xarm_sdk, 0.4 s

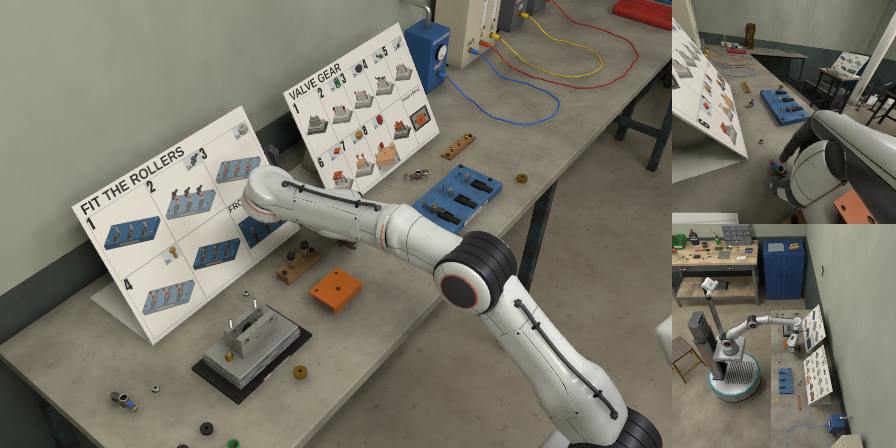R 755 -107 46, 32 -30 -90, -61 -79 4, 15, tips 21 41 176, 22 92 178, 9 62 105, -14 57 94, -31 55 84. Base. Camera -52 740 1099, 51 -54 -67, -72 -69 0
arm.set_servo_cartesian([754.6, -106.9, 45.7, 177.3, -26.1, -36.7])
arm.set_gripper_position(92)
arm.move_thumb(21.5, 41.0, 176.4)
arm.move_index(21.8, 92.4, 178.4)
arm.move_middle(9.1, 61.7, 105.5)
arm.move_ring(-13.9, 56.7, 93.9)
arm.move_little(-30.5, 54.9, 84.4)
base.move(0.0, 0.0, 0.0)

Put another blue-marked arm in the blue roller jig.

arm.set_servo_cartesian([749.1, -114.8, 39.9, 177.2, -26.1, -36.2])
arm.set_gripper_position(89)
arm.move_thumb(21.6, 40.9, 176.4)
arm.move_index(21.3, 91.7, 178.3)
arm.move_middle(8.9, 61.4, 105.0)
arm.move_ring(-13.9, 56.7, 94.0)
arm.move_little(-30.2, 55.2, 83.8)
base.move(0.0, -0.1, 0.0)
